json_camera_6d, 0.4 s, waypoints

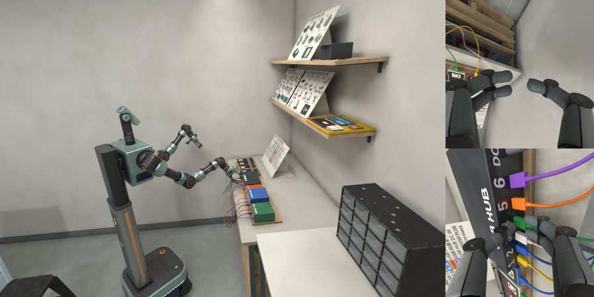R 139 256 1892, 71 64 28, -70 68 21, 12, tips 0 -14 146, 12 15 147, -12 16 147. L -219 -19 2176, 44 67 59, -54 -33 77, 19, tips 0 18 130, 12 -17 131, -12 -18 131. Base. Camera 1800, -8 -93 -35
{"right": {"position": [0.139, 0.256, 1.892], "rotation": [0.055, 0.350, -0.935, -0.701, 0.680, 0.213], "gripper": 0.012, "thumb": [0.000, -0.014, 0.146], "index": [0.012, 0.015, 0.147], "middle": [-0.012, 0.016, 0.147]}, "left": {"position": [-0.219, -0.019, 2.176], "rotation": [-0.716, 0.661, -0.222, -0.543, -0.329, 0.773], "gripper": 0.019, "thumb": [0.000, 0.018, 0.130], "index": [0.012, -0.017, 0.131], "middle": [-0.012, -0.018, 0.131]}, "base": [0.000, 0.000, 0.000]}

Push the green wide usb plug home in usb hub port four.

{"right": {"position": [0.150, 0.253, 1.891], "rotation": [0.044, 0.360, -0.932, -0.691, 0.685, 0.232], "gripper": 0.000, "thumb": [0.000, -0.013, 0.145], "index": [0.012, 0.003, 0.142], "middle": [-0.012, 0.001, 0.142]}, "left": {"position": [-0.217, -0.018, 2.176], "rotation": [-0.719, 0.658, -0.226, -0.546, -0.332, 0.770], "gripper": 0.019, "thumb": [0.000, 0.019, 0.130], "index": [0.012, -0.017, 0.131], "middle": [-0.012, -0.018, 0.131]}, "base": [0.000, 0.000, 0.000]}
